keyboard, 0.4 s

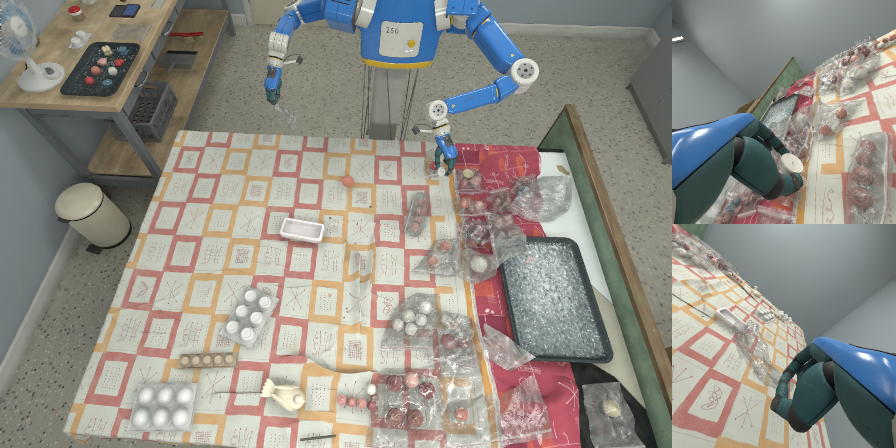R -255 1050 1194, -5 98 -16, -31 -17 -93, 0, tips 18 39 105, 19 51 109, 7 45 63. L 398 1119 903, 1 98 -21, -56 18 81, 18, tips 15 -24 124, 16 -69 125, 6 -45 63. Base. Camera 2072, -1 86 51, 100 1 0

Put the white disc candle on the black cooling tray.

L> d88 r23 s25 k7 q7 j8 x15
